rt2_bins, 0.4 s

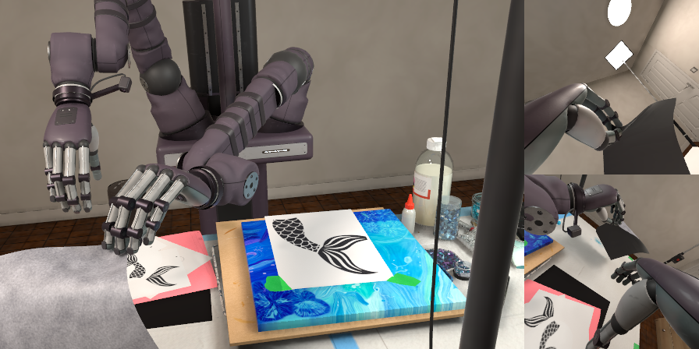R 628 -301 225, 0 0 -100, 100 0 0, 114, tips 15 -24 137, 21 109 141, 4 109 141, -13 110 136, -28 111 118. L 902 -213 261, 73 -55 -41, -33 24 -91, 0, tips 14 -34 140, 22 -45 142, 4 -43 141, -13 -42 136, -27 -45 121. Camera 1434 -99 549, -92 12 -37, 15 99 -4

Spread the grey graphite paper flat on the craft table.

0 128 128 128 128 128 128 0 128 128 128 128 128 128 128 128 128 128 128 128 128 128 128 130 123 127 127 128 129 255 128 128 128 128 128 128 128 128 128 128 128 128 128 128 128
